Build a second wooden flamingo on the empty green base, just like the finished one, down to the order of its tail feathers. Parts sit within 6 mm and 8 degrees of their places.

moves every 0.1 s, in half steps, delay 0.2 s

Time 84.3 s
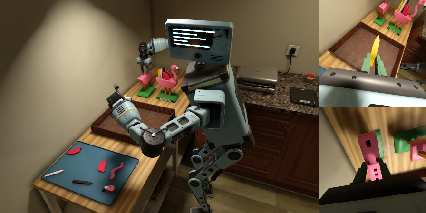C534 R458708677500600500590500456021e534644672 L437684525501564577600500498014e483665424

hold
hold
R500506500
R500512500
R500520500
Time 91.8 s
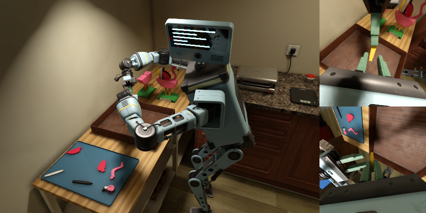C534 R445692559518576438508562578009e497654635 L443693546501564577600500499028e475667435

R510500610520542476500 L482474440
R510492610519542478500 L476478436
R508488610519544478500 L475484441
R511482611519544478500 L479486453
R511480611518544481500 L484490464
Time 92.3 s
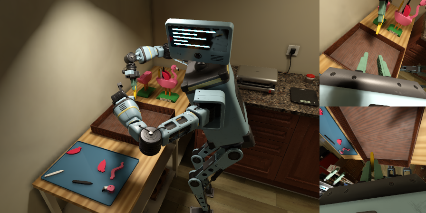C534 R447693586511584446549543576009e507650650 L439686531501564577600500499028e480665427

R511480611517544484500e544470535 L489492476e506498493
R510480610517544484500 L496496491498500501500e503494497
R510478610515546484500
R510478610515548484500
R510480610515548484500 L500502500
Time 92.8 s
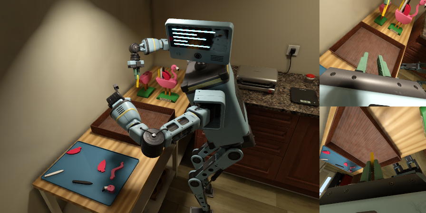C534 R450687619505590457585519550009e521641662 L436684524500564577600500499028e483665424

R511478607514550487500
R510482605515552489500
R509486603515554489500 L500500500
R506490600513558490500
R503498593513562490500
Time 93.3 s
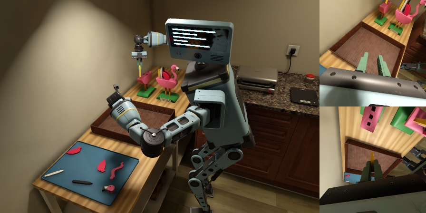C534 R452682645499595468599505511009e528639667 L436684524501564576600500499028e483665424

R500514572512560492500e513490505
R494532540511554495500
R492544510507538497500
R489550490504518498500
R492540486
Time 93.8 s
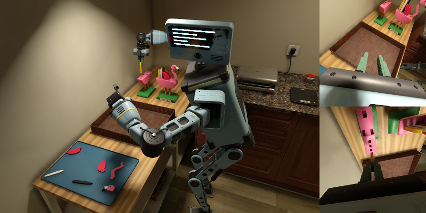C534 R452686663492598480591499459009e532637669 L436684524501564576600500499028e483665424

R494520492
hold
hold
hold
hold
R499508498
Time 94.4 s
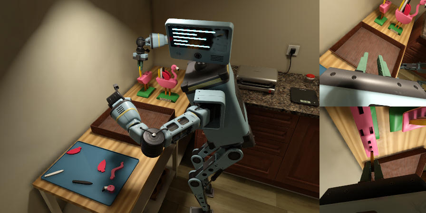C534 R450693661492598481589499455009e531639669 L436684524501564576600500499028e483665424

R498516496500498500500
R498524496
R499524498
R500516500
hold
R500500500
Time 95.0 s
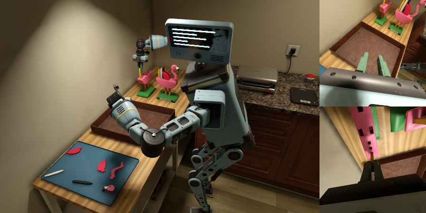C534 R450698661492598481590499456009e531641670 L436684524501564576600500499028e483665424

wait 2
R501504502
R502506505
R503508507
R503508507502500499500
hold
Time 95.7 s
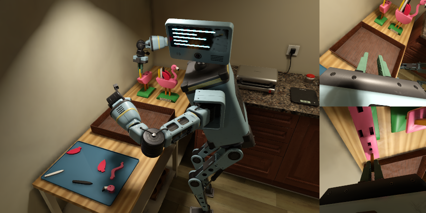C534 R450698661492598481590499456009e531642670 L436684524501564576600500499028e483665424

R503504501
R499502498
R498502496
hold
hold
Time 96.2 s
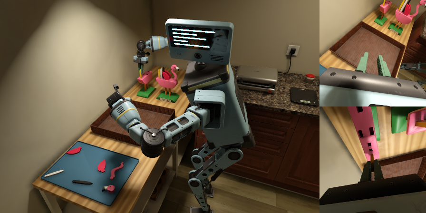C534 R450699662492598482590499456009e531642670 L436684524501564576600500499028e483665424

hold
R500500500500500500513
hold
hold
hold
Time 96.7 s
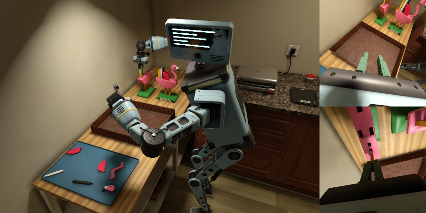C534 R450700661492598482590499456016e531642670 L436684524501564576600500499028e483665424

R500486500
R499460498
R499436494
R502424484
R501430453
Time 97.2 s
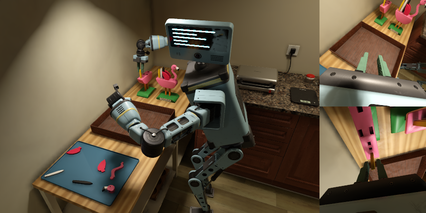C534 R450694661492598482590499456022e531639669 L436684524501564576600500499028e483665424

R498450409
R497474376e487468477
R496492364e481472473
R497508363e475476469
R496516364498500501500e468480464
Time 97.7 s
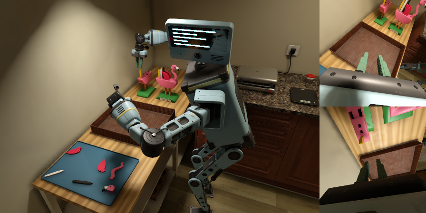C534 R450681640492598482590499456022e528631664 L436684524501564576600500499028e483665424

R496518364
R497520363
R496518366
R497516372
R497510387
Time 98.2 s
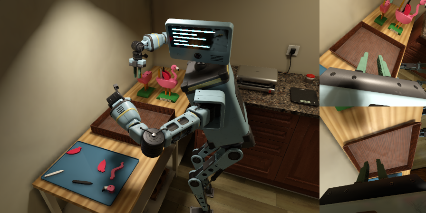C534 R450685603492598482590499456022e518627651 L436684524501564576600500499028e483665424

R498504413
R500502447
R501500478
hold
hold
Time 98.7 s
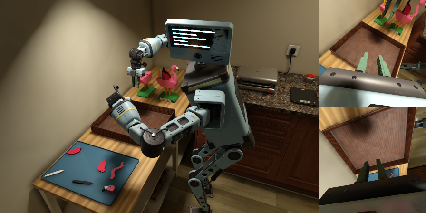C534 R449687581492598482590499456022e511625641 L436684524501564576600500499028e483665424

hold
hold
B500501499
B500503497
B499507494
B498510490
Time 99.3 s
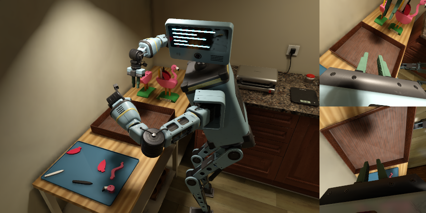C534 R450687580492598481590499456022e511625640 L436684524501565576600500499028e482665424

R499500498 B498514487
B498517484
B498520481
B497523478
B497526476
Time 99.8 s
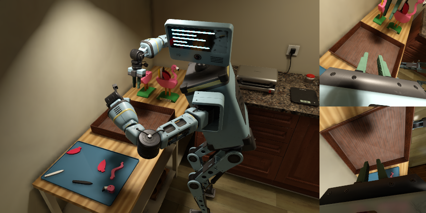C534 R451687579491598482588499452022e514625637 L435684524504565576600500495028e478665421

B496528473
B496531471
B496533469
B496535467
B496536465
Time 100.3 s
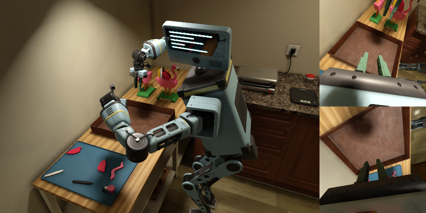C534 R454687576489598483582499443022e524625625 L432684522512565575599500485028e462665416

B496538464
B496539464
B496539463
B496539462
B496540462
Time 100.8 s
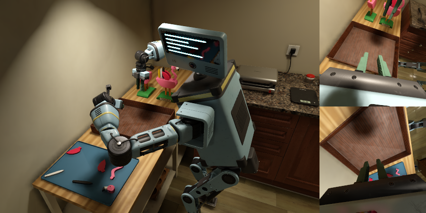C534 R457687572487598484575499434022e532625614 L429684521521565574596500473028e448665412

B496540463
B496539464
B496537465
B496536465
B496535466
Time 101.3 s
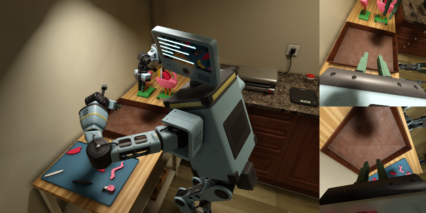C534 R460687567485598486565499424022e540625598 L425684520531564570592500460028e428665410

B496533469
B496531471
B496529473
B497526475
B497523478
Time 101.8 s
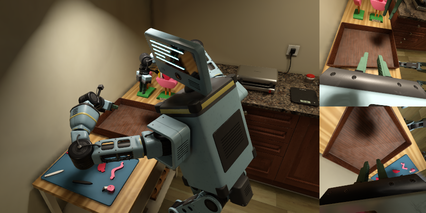C534 R462687562484598488555499417022e545625583 L422684520539564566586500449028e412665410

B497520481
B498517484
B499514486
B499511489
B499507493
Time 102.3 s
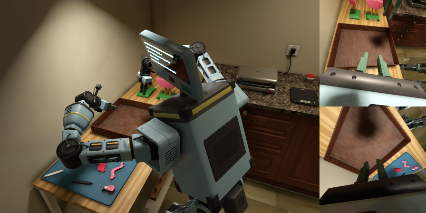C534 R463687559483598489548499412022e548625572 L419684520544564562581500442028e399665412

B499503497
hold
hold
hold
hold
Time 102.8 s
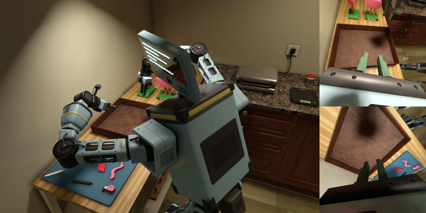C534 R463687558483598490546499411022e548625571 L419684520546564561580500440028e398665412

hold
hold
L497502497500500500505
L477514484497502503500
L455528468495504509500
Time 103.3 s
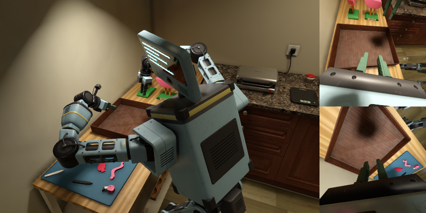C534 R463687558483598490546499411022e548625571 L419684520546564561580500440028e398665412

L429540449493506514500
L409548436490508518500
L402552428488508521500
L400552429488510521500e505498472
L399552427486510522500e504494479
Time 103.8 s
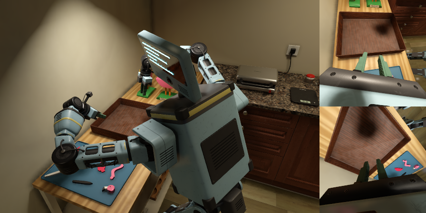C534 R463687558483598490546499411022e548625571 L402693508541573555577505436033e398667406

L399550427486512522500
L399548427485512524500
L399550427482512523500
L400550429482514523500
L401552431482514523500
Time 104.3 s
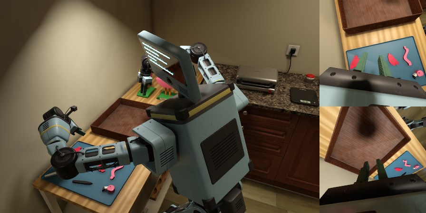C534 R463687558483598490546499411022e548625571 L376707487530587540568510427033e399667400

L401554431480516524500e497502519
L403556430480516524500e496498521
L406560433478518525500
L410568437476518524500
L423578447476518524500
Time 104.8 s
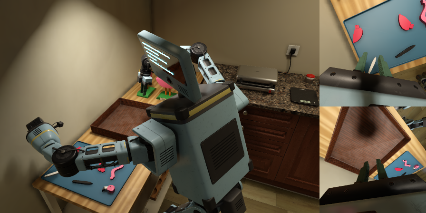C534 R463687558483598490546499411022e548625571 L350721467515597520554509417033e399668404

L440586459478516523500
L465580476485512516500
L487564495493506508500
L496536502
hold
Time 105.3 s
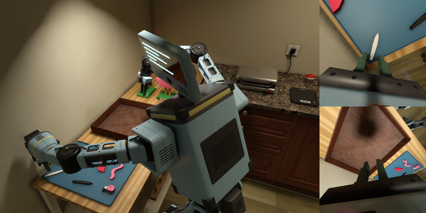C534 R463687558483598490546499411022e548625571 L335741454501600501541500409033e398673413

L501500502
hold
hold
hold
L504520498
L507538497
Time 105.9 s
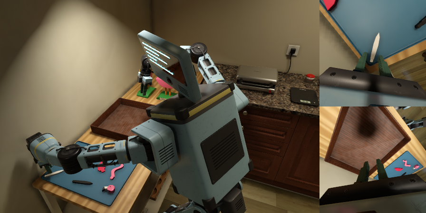C534 R463687558483598490546499411022e548625571 L335744455500600500541500409033e398675414

L506544499
L503536501
L501522502
hold
L500500500
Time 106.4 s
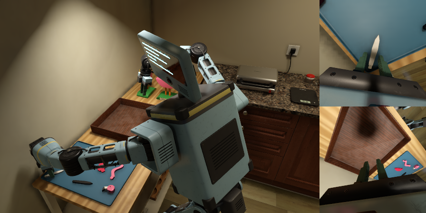C534 R463687558483598490546499411022e548625571 L336753454500600500541500409033e399679414

hold
L500500500498500501468
L500500500
hold
hold
hold
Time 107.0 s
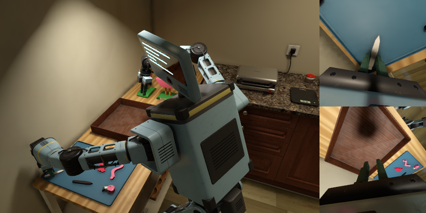C534 R463687558483598490546499411022e548625571 L336753455500600499541500409015e399679415

hold
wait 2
R495498498499488503508 L503474501504500498500e496482491
R489496496497476503500 L508448507506496495500
R487492495496464506500 L530430522513490490500
R484490494495454509500 L556428541519486483500
